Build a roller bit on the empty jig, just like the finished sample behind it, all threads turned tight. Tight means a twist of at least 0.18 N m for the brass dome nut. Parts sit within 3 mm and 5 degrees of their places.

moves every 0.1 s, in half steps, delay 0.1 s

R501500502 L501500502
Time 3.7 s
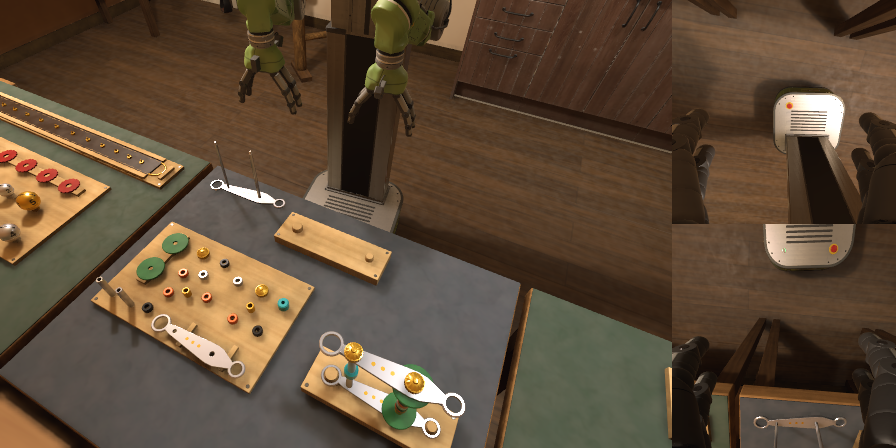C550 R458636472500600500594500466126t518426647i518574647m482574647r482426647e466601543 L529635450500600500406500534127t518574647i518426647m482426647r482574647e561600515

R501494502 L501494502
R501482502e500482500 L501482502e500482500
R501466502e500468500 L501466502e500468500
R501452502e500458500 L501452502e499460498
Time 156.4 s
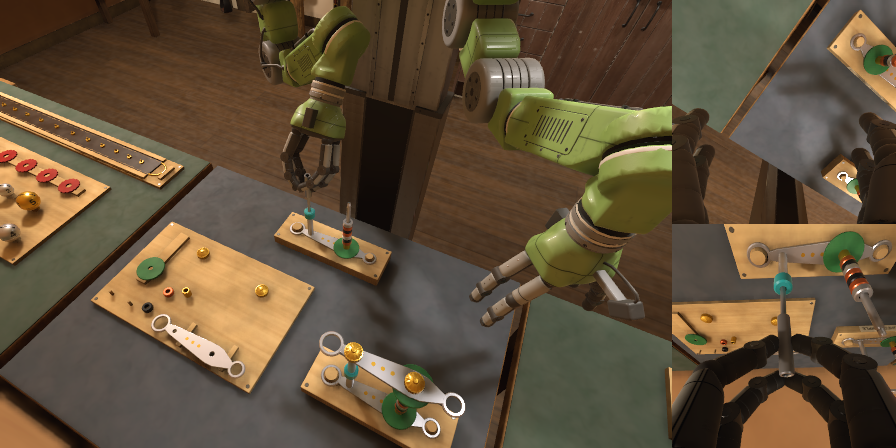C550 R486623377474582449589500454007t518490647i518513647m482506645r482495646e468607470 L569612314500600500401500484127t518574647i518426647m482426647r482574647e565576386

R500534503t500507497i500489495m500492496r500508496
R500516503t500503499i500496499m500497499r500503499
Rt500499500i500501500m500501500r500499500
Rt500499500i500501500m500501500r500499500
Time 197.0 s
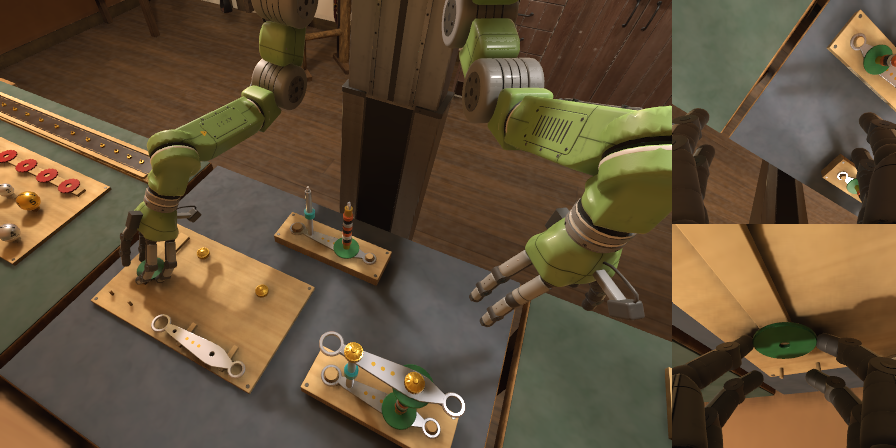C550 R403659356460582459571500430053t518467647i518536647m482526647r482473647e469609447 L569612314500600500401500484127t518574647i518426647m482426647r482574647e565576387

Rm500494500r500505500
Rm500494500r500505500
Rm500494500r500505500
Rm500494500r500505500
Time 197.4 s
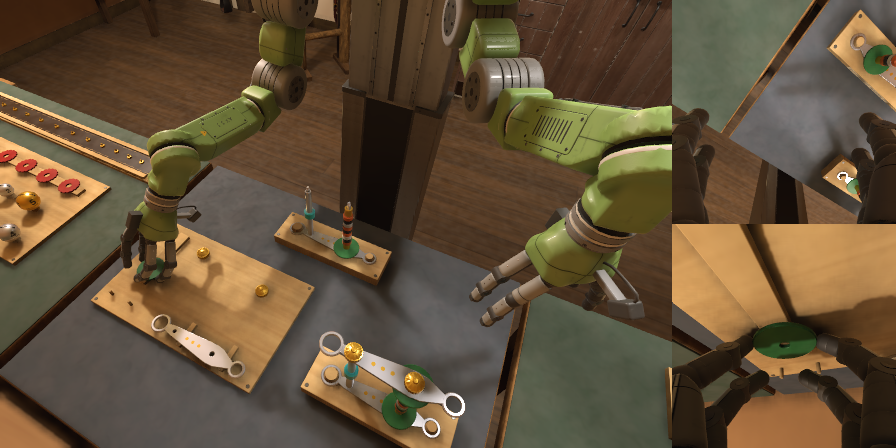C550 R403659356460582459571500430053t518467647i518536647m482520647r482478647e469609447 L569612314500600500401500484127t518574647i518426647m482426647r482574647e565576387

Rm500494500r500505500
Rm500494500r500505500
Rm500494500r500505500
Rm500494500r500505500
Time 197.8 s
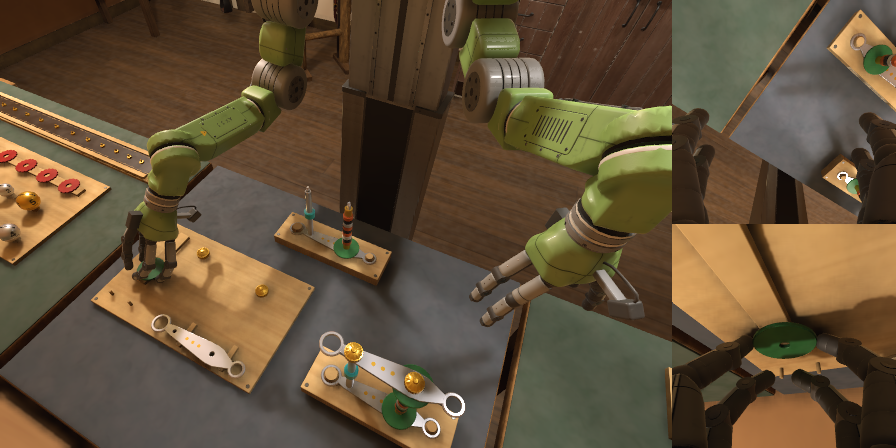C550 R403659356460582459571500430053t518467647i518536647m482514647r482484647e469609447 L569612314500600500401500484127t518574647i518426647m482426647r482574647e565576387

Rm500494500r500505500
Rm500494500r500505500
Rr500505500
Rr500505500
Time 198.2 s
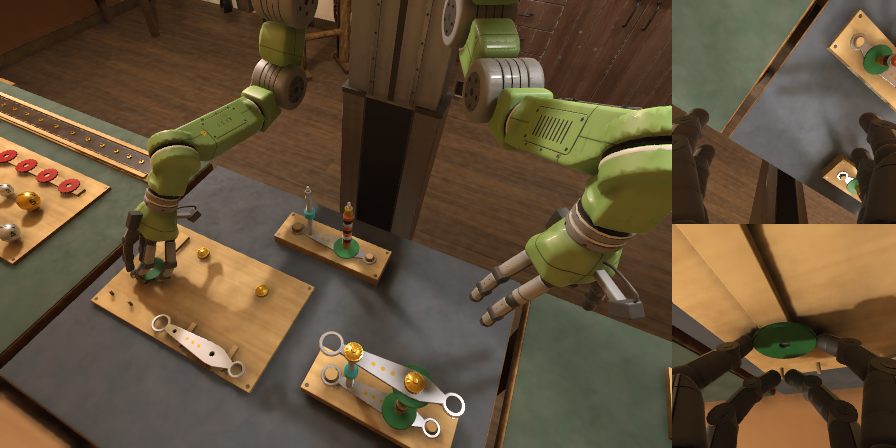C550 R403659356460582459571500430053t518467647i518536647m482507647r482490647e469609447 L569612314500600500401500484127t518574647i518426647m482426647r482574647e565576387

Rt500502499i500498500m500497499r500502499
Rt500506499i500493499m500492496r500506497
Rt500510498i500487498m500487494r500511495
Rt500511498i500484497m500486493r500513494
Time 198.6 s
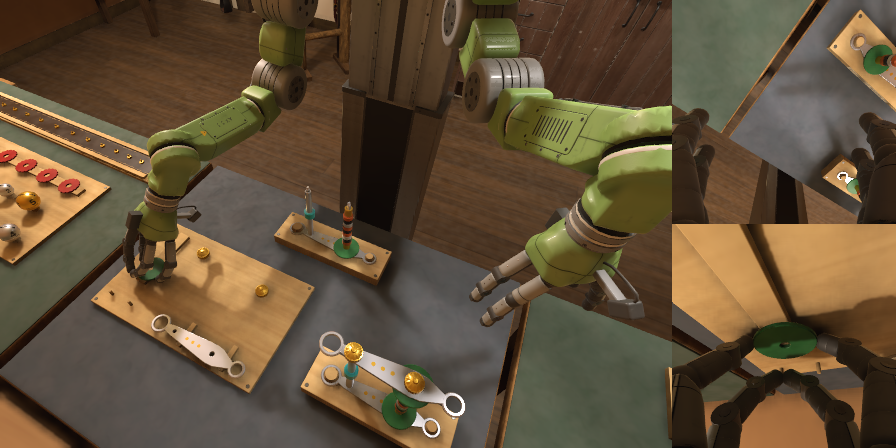C550 R403659356460582459571500430053t518467647i518536647m482505647r482492647e469609447 L569612314500600500401500484127t518574647i518426647m482426647r482574647e565576387

Rt500508498i500487498m500489494r500511495
Rt500505499i500491499m500492497r500507497
Rt500504499i500492499m500494497r500506497
hold
R500496503m500493497
R501482502r500506498
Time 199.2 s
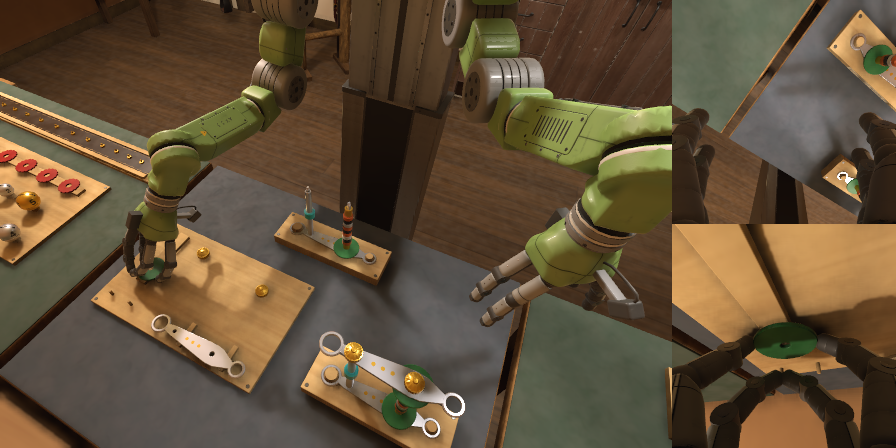C550 R403659356460582459571500430051t518468647i518535647m482504647r482492646e469609447 L569612314500600500401500484127t518574647i518426647m482426647r482574647e565576387

R507464502500498500500
R529444506500496500500
R552430509500494500500
R567420509500494500500t500505499r500507497
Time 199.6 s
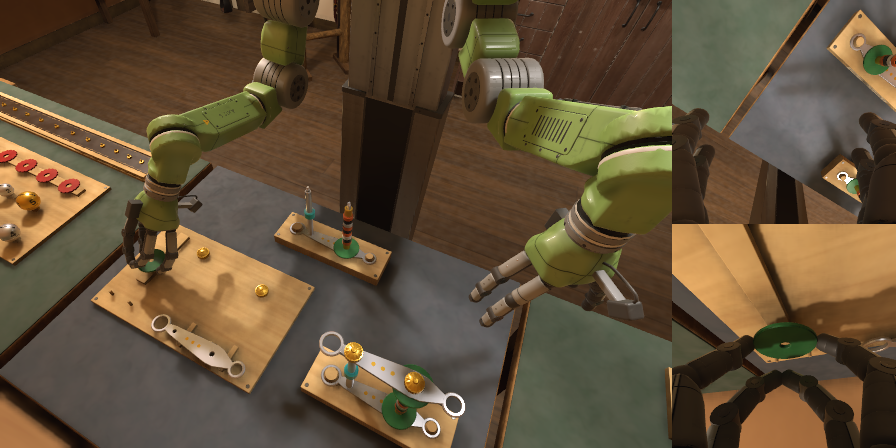C550 R408650357461582458573500431051t518468647i518535647m482504647r482492647e470609448 L569612314500600500401500484127t518574647i518426647m482426647r482574647e565576387

R573420510500492500500t500506499i500490498m500491496r500509496
R577420509500492500500t500507499i500489498m500490495r500510496
R577422509500492500500t500508498i500487497m500489494r500511495
R580426510500492500500t500510498i500486498m500487494r500512495
